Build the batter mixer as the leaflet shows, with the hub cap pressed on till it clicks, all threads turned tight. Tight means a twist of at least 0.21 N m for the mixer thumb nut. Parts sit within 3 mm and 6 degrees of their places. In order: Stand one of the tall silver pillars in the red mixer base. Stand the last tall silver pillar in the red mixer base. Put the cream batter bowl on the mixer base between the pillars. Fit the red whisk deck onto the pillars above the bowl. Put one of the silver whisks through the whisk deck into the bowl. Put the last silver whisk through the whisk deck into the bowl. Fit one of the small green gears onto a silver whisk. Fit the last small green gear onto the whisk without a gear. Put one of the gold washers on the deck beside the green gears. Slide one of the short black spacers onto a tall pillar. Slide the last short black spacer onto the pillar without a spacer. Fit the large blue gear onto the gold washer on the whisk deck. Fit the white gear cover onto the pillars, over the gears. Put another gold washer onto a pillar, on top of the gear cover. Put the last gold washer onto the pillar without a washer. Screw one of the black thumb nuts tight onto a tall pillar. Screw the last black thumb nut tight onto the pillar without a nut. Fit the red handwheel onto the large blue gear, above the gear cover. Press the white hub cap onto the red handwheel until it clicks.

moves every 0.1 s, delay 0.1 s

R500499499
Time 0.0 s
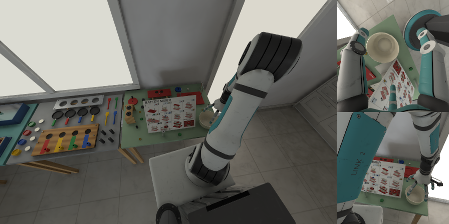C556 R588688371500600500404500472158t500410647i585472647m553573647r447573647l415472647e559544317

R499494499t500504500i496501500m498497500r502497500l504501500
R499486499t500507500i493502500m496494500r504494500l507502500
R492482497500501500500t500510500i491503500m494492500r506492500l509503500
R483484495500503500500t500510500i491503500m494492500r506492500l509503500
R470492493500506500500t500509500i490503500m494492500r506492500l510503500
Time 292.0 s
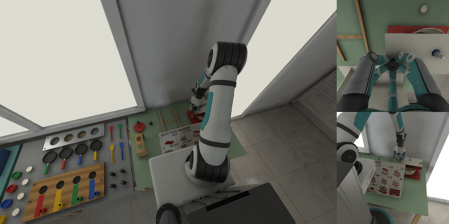C556 R555705395500600500564500424026t500479646i520493646m512516646r487517646l480494646e546559337

R500497499500553500500
R500498499500550500500
R500498499500532500500
hold
Rt500506497i490506494m494491495r507490494l511502495
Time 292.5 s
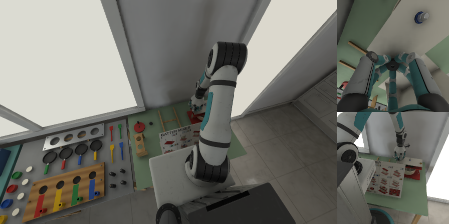C556 R555705395500600500503500400026t500479646i520493646m512516646r487517646l480494646e546559337

Rt500505498i492506496m496493496r506491495l509501496
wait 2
R500497499i492506495l509502496
hold
R500497499
Rt500506496i490506494m495492495r507490494l510502494
Rt500508496i489506494m494491495r507489493l512503494
Ri488507493m493490494r508488492l513503493
Rt500504498i494503497m496495497r504494497l507502497
Rt500500501i500500501m501500500r500500501l500500501
R500497499501499500500t500499500i501500500r500501500l499500500
R500497499501498500500t500499500m501501500r500501500
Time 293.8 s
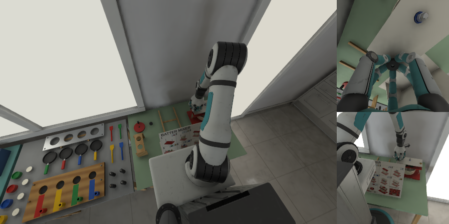C556 R555705395500600500504500400029t500477647i521493647m513517647r487518647l479493647e546558337

R500498499500493500500t500499499i501500499r500500499l499499499
R500499499500486500500t500499499m500501499r499501499
R500500499500474500500t500497500i503499500m501502500r498502499l497499500
R500499499500460500500
R500499499500450500500t500499500
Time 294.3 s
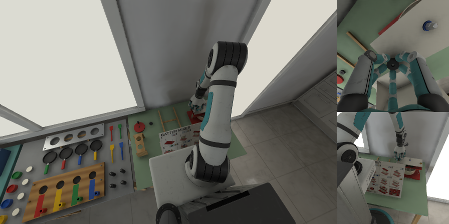C556 R555704395500600500541500409034t500475646i524492646m514520647r485520646l477492646e546558337

R500499499500447500500m501500500
R500500499500446500500m502501500l499500500
R500499499500446500500t500499501
R500499499500446500500m501502500
R500499499500447500500
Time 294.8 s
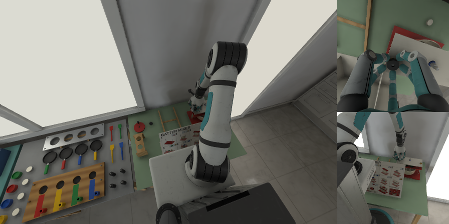C556 R555704395500600500599500484036t500474647i525492647m516521647r485521646l475492647e546558337

R501499498500447500500
R501499499500446500500
R500499499500446500500
R500499499500446500500
R500499499500446500500
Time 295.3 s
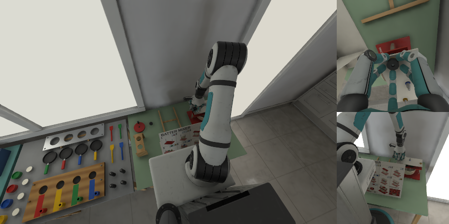C556 R555704395500600500568500573037t500473647i525492647m516522647r485521646l475492647e546558337

R500499499500446500500
R500500499500447501500
R501499499500447500500
R501499499500446500500
R500499499500446500500
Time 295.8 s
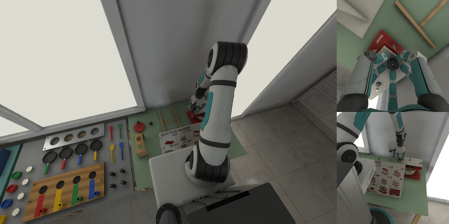C556 R555704395500600500476500597037t500473647i525492647m516522647r485521646l475492647e546558337

R500499499500446500500
R500499499500446500500
R500499499500446500500
R500500499500447500500
R500499499500447500500
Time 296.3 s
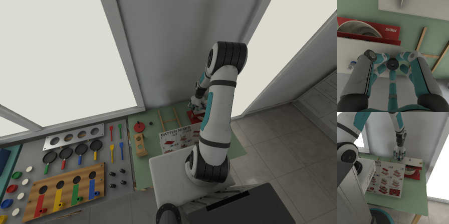C556 R555704395500600500406500533037t500473647i525492647m516522647r485521646l475492647e546558337

R500499499500446500500
R500499499500446500500
R500499499500446500500
R500499499500446500500
R501499499501451500500
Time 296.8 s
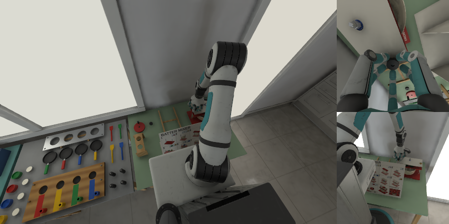C556 R555704395500600500420500439037t500473647i525492647m516522647r485521646l475492647e546558337

R501500499500466500500
R500500499500482500500
R500500499500493500500
hold
hold
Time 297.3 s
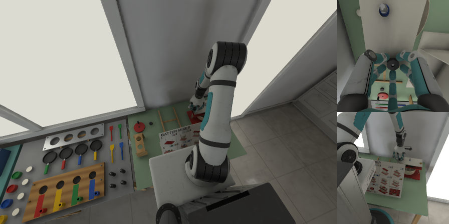C556 R555705395500600500445500416037t500473647i525492647m516522647r485521646l475492647e546559337

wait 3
R500500499
hold
R500500499
hold
hold
Rt500503500i498501500m499498500r501499501l502501500
R500499499500505501500t500505500i495502500m497496500r503496501l505501500
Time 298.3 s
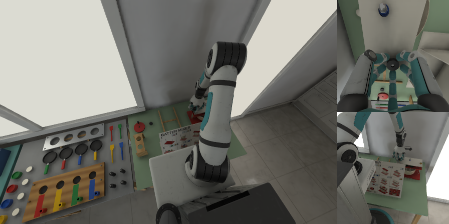C556 R555705395500600500445500417036t500474647i525492647m515521647r485521646l475492647e546559338

R500499499500524500500t500505500m497496500r503496500
R501499499500543500500i495502500m497496500r504495500l505501500
R500499499500552500500t500500499i499500500m497495500l505502500
R500499499500554500500m498498499r500499499l501500499
R500500499500554500500t500508496i489504494m494492495r506491494l510502494
